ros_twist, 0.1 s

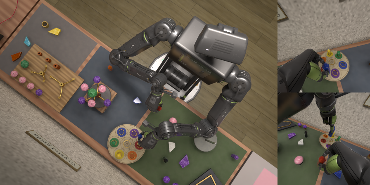R 360 -6 179, 0 38 -92, 100 2 0, 11, tips 15 27 124, 15 62 126, 7 45 62, -11 43 56, -22 42 51. L 549 5 207, 6 -35 -93, -98 -18 0, 11, tips 15 -28 124, 15 -63 125, 6 -45 63, -10 -43 56, -22 -42 51. Base. Camera 444 -89 1452, -7 -5 -100, -59 81 0

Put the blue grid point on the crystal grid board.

right_twist: {linear: {x: 0.000, y: 0.000, z: 0.000}, angular: {x: 0.00, y: 0.00, z: 0.00}}
right_gripper: {position: 0.000}
right_thumb: {thumb_x: 0.000, thumb_y: 0.000, thumb_z: 0.000}
right_index: {index_x: 0.000, index_y: 0.000, index_z: 0.000}
right_middle: {middle_x: 0.000, middle_y: 0.000, middle_z: 0.000}
right_ring: {ring_x: 0.000, ring_y: 0.000, ring_z: 0.000}
right_little: {little_x: 0.000, little_y: 0.000, little_z: 0.000}
left_twist: {linear: {x: 0.095, y: -0.151, z: -0.161}, angular: {x: 0.00, y: 0.01, z: -0.27}}
left_gripper: {position: 0.000}
left_thumb: {thumb_x: 0.000, thumb_y: 0.000, thumb_z: 0.000}
left_index: {index_x: 0.000, index_y: 0.000, index_z: 0.000}
left_middle: {middle_x: 0.000, middle_y: 0.000, middle_z: 0.000}
left_ring: {ring_x: 0.000, ring_y: 0.000, ring_z: 0.000}
left_little: {little_x: 0.000, little_y: 0.000, little_z: 0.000}
cmd_vel: {linear: {x: 0.000, y: 0.000}, angular: {z: 0.00}}
